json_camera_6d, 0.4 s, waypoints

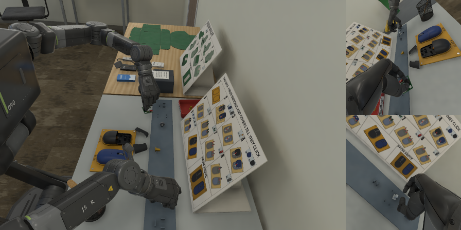R -26 263 700, -1 75 67, 98 -13 17, 5, tips 17 33 106, 18 61 108, 6 43 74, -10 40 66, -21 39 59. L -117 -36 973, -8 75 65, -39 -63 67, 2, tips 15 -35 124, 16 -57 125, 7 -45 63, -11 -43 56, -22 -42 51. Base. Camera 1493, 7 -76 -65
{"right": {"position": [-0.026, 0.263, 0.700], "rotation": [-0.213, -0.653, 0.727, 0.977, -0.132, 0.168], "gripper": 0.005, "thumb": [0.017, 0.033, 0.106], "index": [0.018, 0.061, 0.108], "middle": [0.006, 0.043, 0.074], "ring": [-0.010, 0.040, 0.066], "little": [-0.021, 0.039, 0.059]}, "left": {"position": [-0.117, -0.036, 0.973], "rotation": [-0.916, 0.200, -0.347, -0.391, -0.627, 0.673], "gripper": 0.002, "thumb": [0.015, -0.035, 0.124], "index": [0.016, -0.057, 0.125], "middle": [0.007, -0.045, 0.063], "ring": [-0.011, -0.043, 0.056], "little": [-0.022, -0.042, 0.051]}, "base": [0.000, 0.000, 0.000]}

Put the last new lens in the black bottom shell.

{"right": {"position": [-0.029, 0.270, 0.717], "rotation": [-0.180, -0.646, 0.742, 0.984, -0.110, 0.143], "gripper": 0.005, "thumb": [0.017, 0.033, 0.106], "index": [0.018, 0.061, 0.108], "middle": [0.006, 0.043, 0.074], "ring": [-0.010, 0.040, 0.066], "little": [-0.021, 0.039, 0.058]}, "left": {"position": [-0.117, -0.036, 0.973], "rotation": [-0.916, 0.200, -0.347, -0.391, -0.627, 0.674], "gripper": 0.000, "thumb": [0.016, -0.043, 0.121], "index": [0.017, -0.048, 0.122], "middle": [0.007, -0.045, 0.064], "ring": [-0.011, -0.043, 0.056], "little": [-0.021, -0.042, 0.051]}, "base": [0.000, 0.000, 0.000]}
